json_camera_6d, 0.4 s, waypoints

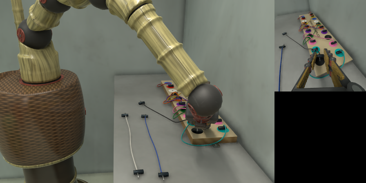R 221 109 837, 19 32 93, 97 10 -24, 28. Base. Camera 475, 0 -93 -37
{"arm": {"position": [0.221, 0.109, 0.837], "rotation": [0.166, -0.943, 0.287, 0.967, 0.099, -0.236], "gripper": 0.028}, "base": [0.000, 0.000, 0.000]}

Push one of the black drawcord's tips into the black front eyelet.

{"arm": {"position": [0.219, 0.113, 0.832], "rotation": [0.199, -0.870, 0.451, 0.967, 0.098, -0.236], "gripper": 0.027}, "base": [0.000, 0.000, 0.000]}
